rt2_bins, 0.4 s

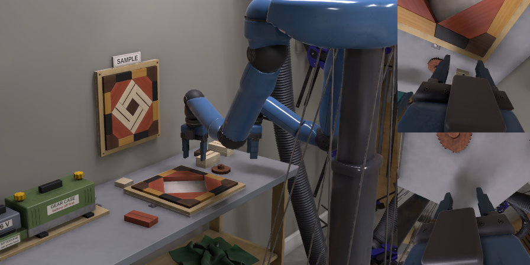R 397 -182 75, 2 1 -100, 71 -70 1, 59. L 544 -8 75, -1 0 -100, 97 23 -1, 63. Base. Camera -868 1646 852, 61 -73 -30, -76 -64 0

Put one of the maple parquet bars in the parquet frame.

0 129 103 128 128 128 128 95 146 63 128 128 127 104 85 128 128 128
